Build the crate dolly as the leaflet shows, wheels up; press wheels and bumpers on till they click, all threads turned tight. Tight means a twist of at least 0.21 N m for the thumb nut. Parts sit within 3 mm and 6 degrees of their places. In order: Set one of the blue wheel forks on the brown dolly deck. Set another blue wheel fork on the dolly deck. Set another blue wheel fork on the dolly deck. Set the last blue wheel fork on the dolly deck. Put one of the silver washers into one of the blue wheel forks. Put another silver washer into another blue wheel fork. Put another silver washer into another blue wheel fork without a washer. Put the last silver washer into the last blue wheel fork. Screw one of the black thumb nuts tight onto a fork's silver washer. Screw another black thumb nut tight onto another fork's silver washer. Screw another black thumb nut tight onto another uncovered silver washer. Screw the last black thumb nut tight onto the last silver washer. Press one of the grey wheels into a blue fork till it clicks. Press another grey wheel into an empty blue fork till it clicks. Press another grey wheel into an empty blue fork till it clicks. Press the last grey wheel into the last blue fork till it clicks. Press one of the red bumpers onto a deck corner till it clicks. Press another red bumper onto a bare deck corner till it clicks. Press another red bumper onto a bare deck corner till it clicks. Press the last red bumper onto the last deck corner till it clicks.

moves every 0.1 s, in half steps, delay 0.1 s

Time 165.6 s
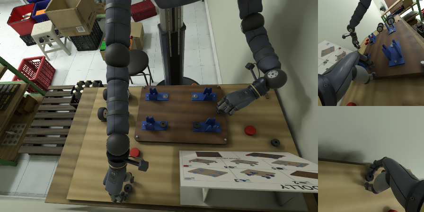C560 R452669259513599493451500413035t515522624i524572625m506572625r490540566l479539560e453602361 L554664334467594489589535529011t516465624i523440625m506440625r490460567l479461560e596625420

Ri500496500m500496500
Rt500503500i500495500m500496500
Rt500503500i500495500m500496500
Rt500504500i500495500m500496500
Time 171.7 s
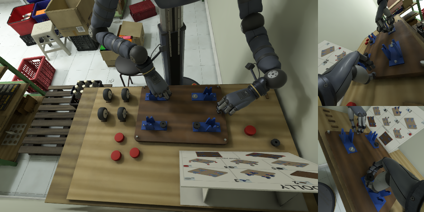C560 R491662359511599507552500415022t514527624i524563625m506565625r490543556l478542551e414621429 L554664334467594489589535529010t516465624i523440625m506440625r490460567l479461560e595624420

R504502490496500506500t500499500i500501500m500501500
R506502490494500508500t500499500i500502500m500502500
R509502488493500512500t500498499i500504500m500504500
R511502483493500514500t499498499i500505500m500505500
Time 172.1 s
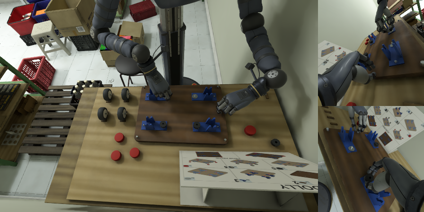C560 R492662358504600503552500415031t514521624i524565625m506567625r490543556l478542551e417623429 L554664334467594489589535529011t516465624i523440625m506440625r490460567l479461560e595625420

R511502481494500510500t500493499i500512500m500510500r500499504l500499503 Lt494522503
R513502481496500506500t500494500
R521502485t501497500m500506500r501497504l501498506
R532502489t501501500i500503500r500499505l501499503
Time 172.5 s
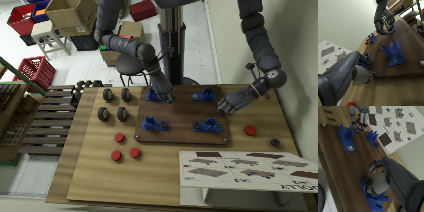C560 R494662356500600500552500415052t514510624i524576625m506576625r490541560l478540554e421625426 L554664334467594489589535529011t516465624i523440625m506440625r490460567l479461560e596624420

R533502483t502505500r500499505 Lt494523502
R529502471t502509500r500500504l500500502
R514502461t501511500
R496502458t498512500r500500502
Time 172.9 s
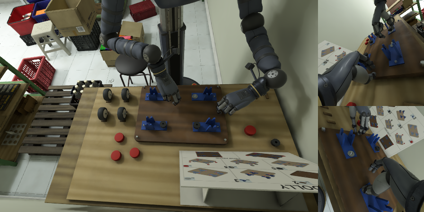C560 R500662351500600500552500415049t521513624i524577625m506577625r490540565l478540558e426628422 L554664334467594489589535529010t516464623i523440625m506440625r490460567l479461560e595625420

R478502465t495510499r500500501l500500502
R465502477t493506499
R464504498t493501500l501500501 Lt493524503
R471504515t494497500
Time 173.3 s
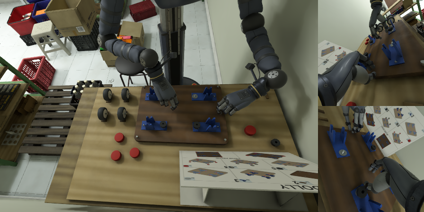C560 R494662348500600500552500414038t515524623i524577625m506577625r490540566l478539559e422626421 L554664334467594489589535529010t517465623i523440625m506440625r490460567l479461560e596624421

R485504527t497494501
R499504530t499491501
R515504527t502490501 Lt493523503
R531504521t506491501
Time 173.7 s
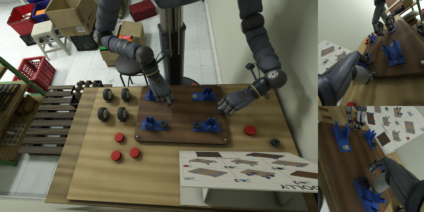C560 R493662354499600500552500415047t505515623i524577625m506577625r490540566l479540559e420625426 L554664334467594489589535529011t516466624i523440625m506440625r490460567l479461560e596624420

R540504506t510494501 Lt493522503
R542502488t513500501
R531500471t511507501
R516502459t507511501
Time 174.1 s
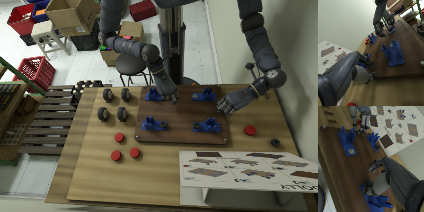C560 R499662353500600500552500415055t520507624i524577625m506577625r490540566l479540559e426628424 L554664334467594489589535529010t516465624i523440625m506440625r490460567l479461560e595625420

R496502460t502512500
R479502467t497511500
R469502479t494507500
R464504494t492502500
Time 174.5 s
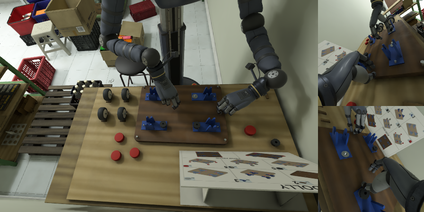C560 R495661348500600500552500414038t523525624i524577625m506577625r490540566l479540559e424627420 L554664334467594489589535529010t516464624i523440625m506440625r490460567l479461560e595624421

R468506511t490496500
R481506527t491491500 Lt493524502
R499506532t495487501
R515506531t500485501 Lt492524502
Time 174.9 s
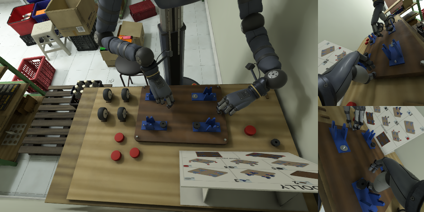C560 R492662352500600500552500414038t508524623i524577625m506577625r490540566l479540559e420625425 L554664334467594489589535529011t517465623i523440625m506440625r490460567l479461560e596624420

R531504523t505486502
R540502508t509492501
R540502488t511499501
R531502471t510505501 Lt493521503
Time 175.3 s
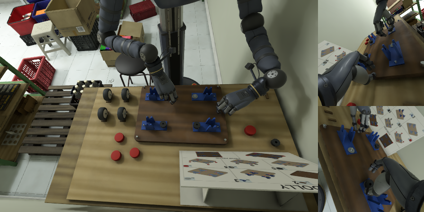C560 R497662355500600500552500415058t512504624i524577625m506577625r490540566l479540559e424627426 L553664334467594489589535529011t515466623i523440625m506440625r490460567l479461560e595625420

R514502461t507510501
R496502458t502512500
R480502465t497513500 Lt494521503
R467502475t493510499
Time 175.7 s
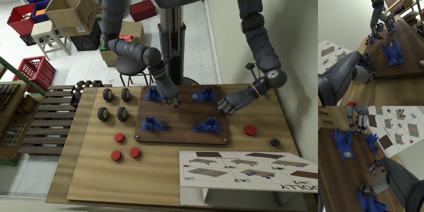C560 R498662349500600500552500414046t525516624i524577625m506577625r490540566l479540559e426628421 L554664334467594489589535529009t516464623i523440625m506440625r490460567l479461560e595625421

R464504496t491504500 Lt493523503
R467506513t489498500
R481506527t491492501
R497506532t494488501
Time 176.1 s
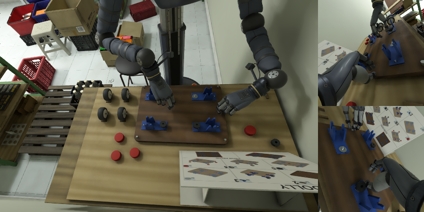C560 R492662351500600500552500414034t512528623i524577625m506577625r490540566l479540559e420625424 L554664334467594489589535529010t517464624i523440625m506440625r490460567l479461560e596624421

R515506529t499485502 Lt492523503
R531506523t505486502
R540504506t510491501 Lt493523502
R540502488t512498501 Lt493523502
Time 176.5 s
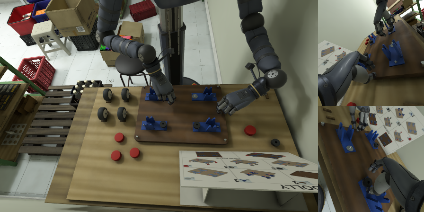C560 R496662356500600500552500415056t507506624i524577625m506577625r490540566l479540559e423626427 L553664334467594489589535529011t515466624i523440625m506440625r490460567l479461560e596624420

R529502471t511505501
R516502461t507510500
R498500460t503513500
R480502465t497514500
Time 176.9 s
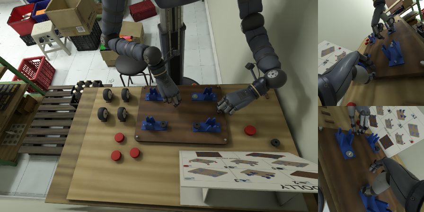C560 R499662351500600501552501415053t524509624i524577625m506577625r490540566l479540559e427628422 L554664334467594489589535529011t516465624i523440625m506440625r490460567l479461560e595625421

R469502477t494511500
R462504494t491505500
R466506511t489498500
R479506525t489492501
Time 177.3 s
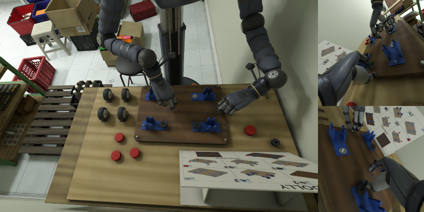C560 R493662349500600500552500414033t518529623i524577625m506577625r490540566l479540559e421625423 L554664334467594489589535529010t517465624i523440625m506440625r490460567l479461560e596624421

R499506532t493487501
R513506531t498484502
R515506519t504486501 Lt493524502
R512504507t509490501
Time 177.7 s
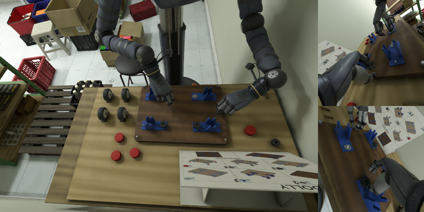C560 R493662355500600500552500415050t508512624i524577625m506577625r490540566l479540559e420625427 L554664334467594489589535529011t516465624i523440625m506440625r490460567l479461560e596624420

Rt509496501 Lt493524502
Rt508500501
Rt504503500
Rt501505500
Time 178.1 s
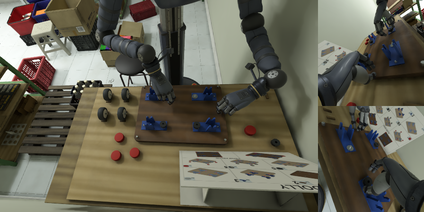C560 R493662355500600500552500415052t516510624i524577625m506577625r490540566l479540559e421625428 L554664334467594489589535529011t516466624i523440625m506440625r490460567l479461560e595624420

Rt500506500
Rt500507500
R510502496t500507500
R524504497t500508500
R534504491
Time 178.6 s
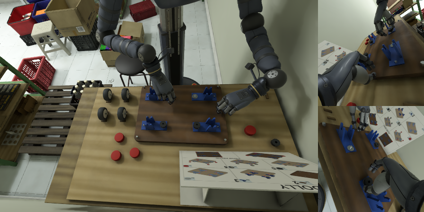C560 R495663356500600500552500415052t514511625i524577625m506577625r490540566l479540559e422626428 L553664334467594489589535529012t516466624i523440625m506440625r490460567l479461560e595624420

R533502479t502510499
R523502467t501511499
R508502460t499511499
R492504460t497508499 Lt493523503
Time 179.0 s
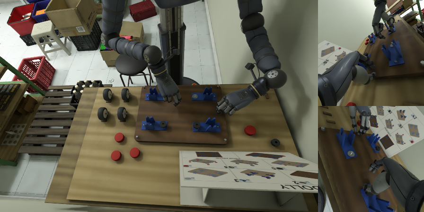C560 R500662351500600500552500415043t518520624i524577625m506577625r490540566l479540559e427628423 L554664334467594489589535529011t516465623i523440625m506440625r490460567l479461560e595625421

R479504469t497503500
R471504483t497499500 Lt493523503
R470504497t499495500
R474504511t500493501
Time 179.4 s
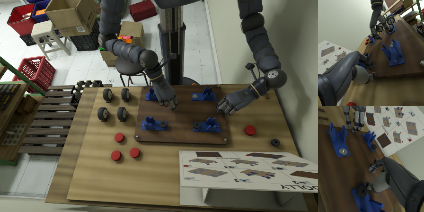C560 R494663348500600500552500415039t514524623i524577625m506577625r490540566l479540559e423626422 L554664334467594489589535529010t516465624i523440625m506440625r490460567l479461560e596624421

R483502523t501492501
R495504530t501490501
R511504532t503489501
R525504527t505488501
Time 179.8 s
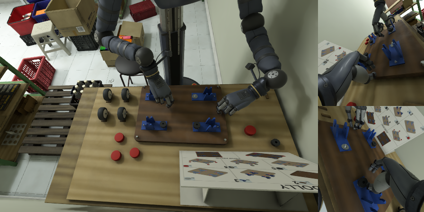C560 R492662353500600499552500415040t508523623i524577625m506577625r490540566l479540559e420625426 L554664334467594489589535529011t517465624i523440625m506440625r490460567l479461560e596624420

R537504518t510487501 Lt492523502
R542504504t515490502
R544504492t520495502
R539502482t525501502
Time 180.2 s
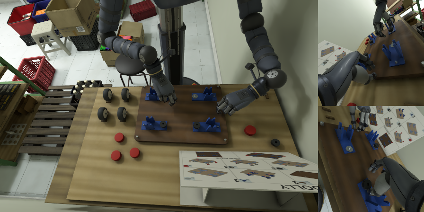C560 R496663353499600499553500415058t498504622i524577625m506577625r490540566l479540559e424627425 L553664334468594489589534529013t516467624i523440625m506440625r490460567l479461560e596624420

R529502475t530509502
R517500471t533515502 Lt493520502
R507500474t533521501 L508532500t494519502
R499502480t530526499
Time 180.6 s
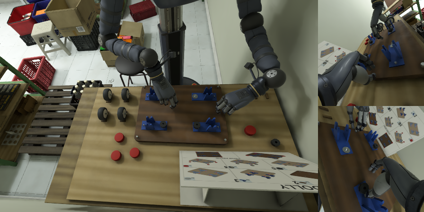C560 R494663349499600501554501416065t512497624i524577625m506577625r490540566l479540559e424627421 L553664335468594489589534529013t514468624i523440625m506440625r490460567l479461560e596624420

R494502490t525531498 Lt495518502
R494502504t520533496 Lt495518503
R501502516t515533496
R511500524t512531495 Lt495518503
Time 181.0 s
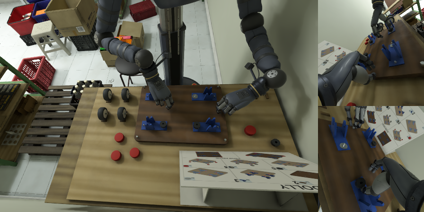C560 R490663351499600500554501416051t521511624i524577625m506577625r490540566l479540559e420624424 L554664334468594489589534529011t515465624i523440625m506440625r490460567l479461560e596625421

R523502525t511527495
R531502521t512522495
Rt514518496
hold
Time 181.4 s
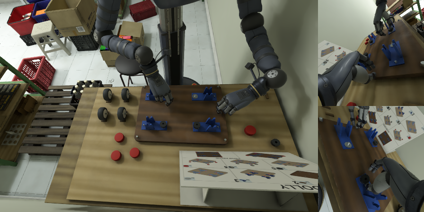C560 R490663354498600500553501415041t513521623i524577625m506577625r490540566l479540559e420625427 L554664334468594489589534529011t516465624i523440625m506440625r490460567l479461560e596624421

R524500503t519515497
Rt520514497
R522500505t520513497
R519500511t521512497
R515500517t521510497 Lt494519502
R513500521t522508497
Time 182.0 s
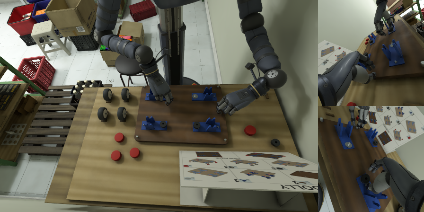C560 R490663356499600499553500415037t513526623i524577625m506577625r490540566l479540559e419624429 L554664334468594489589534529011t516465624i523440625m506440625r490460567l479461560e596624421

R513500519t522504498
Rt520502498
Rt497495501 Lt494521503
R502502494t485489503
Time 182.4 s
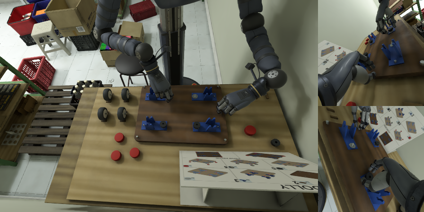C560 R492663359500600500552500415034t534528621i524577625m506577625r490540566l479540559e418624431 L554665335467594489589535529009t516464623i523440625m506440625r490460567l479461560e595625421

Rt483490502
Rt488494501
hold
R502502498
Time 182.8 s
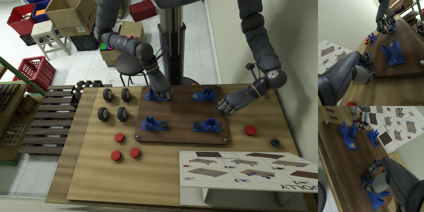C560 R491663359500600500552500415045t516517624i524577625m506577625r490540566l479540559e419624431 L554664334467594489589535529010t516464623i523440625m506440625r490460567l479461560e596625421

Rt499499500
hold
hold
Rt500505500i500496500m500496500
hold
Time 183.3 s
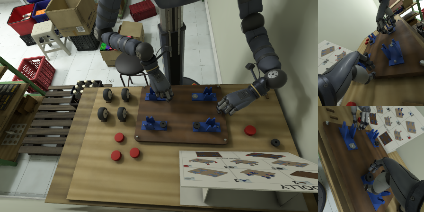C560 R491662359500600500552500415044t515517624i524576625m506576625r490540566l479540559e419624432 L554664334467594489589535529010t516464623i523440625m506440625r490460567l479461560e596625421

Rt500505500i500496500m500496500
Rt500504500i500496500m500496500
Rt500504500i500496500m500496500
Rt500504500i500496500m500496500
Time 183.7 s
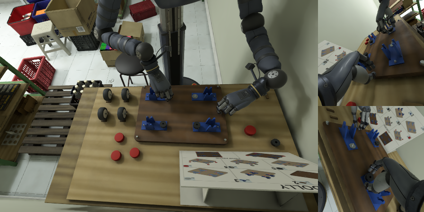C560 R491663359500600500552500415034t515523624i524571625m506571625r490540566l479540559e419624432 L554664334467594489589535529010t516464623i523440625m506440625r490460567l479461560e596625421

Rt500504500i500496500m500496500
Rt500504500i500496500m500496500
Rt500504500i500496500m500496500
Rt500499500i500496500m500496500
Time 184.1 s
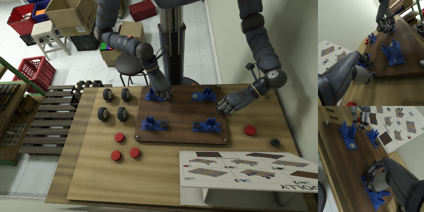C560 R491662359500600500552500415025t515526625i524565625m506565625r490540566l479540559e419624432 L554664334467594489589535529010t516464623i523440625m506440625r490460567l479461560e596625421

Rt500506498i500498499m500498499
Rt502522493i499492497m500492496r500500498l500500498
Rt504535486i498486495m499486493r500500497
Rt505538483i497483494m499483492r500500497l500500497
R502502494500526500500t505536484r500500497 L502528500
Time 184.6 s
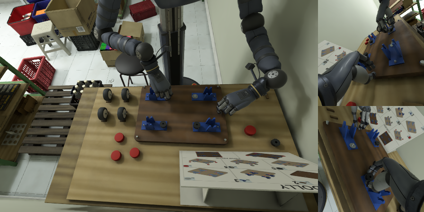C560 R491663359500600500550500413020t515530624i524565624m505564624r490540563l479540557e418624432 L554664334467594489589535529010t516464623i523440625m506440625r490460567l479461560e596625421

R502502494500570500500i497482494r500500497l501501498
R502502494500600500500m500484493r500500497l501501498e641550574
R500502494502610502500t510536484r500500497l500501498e626538533
R498502494502610502500e587526478 Lt494521503
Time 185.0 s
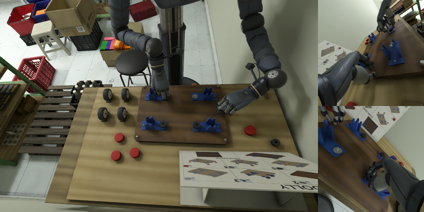C560 R492663359501600500490501401019t507531623i524563624m506566625r490540560l479541554e442632443 L554664334467594489589535529009t516464623i523440625m506440625r490460567l479461560e595625421

R496502494500610502500t516535484i497485495m500481492r500501497l500500498e576520453
R496500496500588502500e571514465
R494500498502544502500t521536483i497488495m498479490l500501498
Rt520535483m497477489r499501499
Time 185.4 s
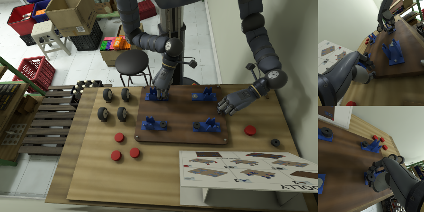C560 R493663359501600499436500423017t506531623i524559624m508568626r490541557l479541552e455635436 L554665334467594489589535529008t517463623i523440625m506440625r490460567l479461560e596624421

R490502500502504502500
Lt492523503
Rt520535483m496476488r500502499
R500502496500500500500
